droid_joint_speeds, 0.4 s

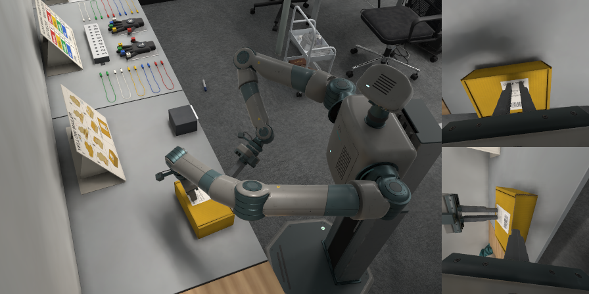R joints 86 47 -128 141 -10 -58 -163, 517 -100 88, 67 51 -54, -52 -18 -83, 0. L joints 95 2 -113 61 117 -76 73, 660 -46 95, -19 -7 -98, 34 -94 0, 21. Torso joints 719. Base. Camera 708 870 1427, -11 -65 -75, -99 12 4

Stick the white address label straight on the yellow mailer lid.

[-0.06, -0.05, 0.02, -0.14, -0.03, 0.06, 0.03, 1.00, 0.04, 0.05, -0.01, 0.26, -0.04, 0.09, 0.19, 0.84, 0.000, 0.000, 0.000, 0.000]
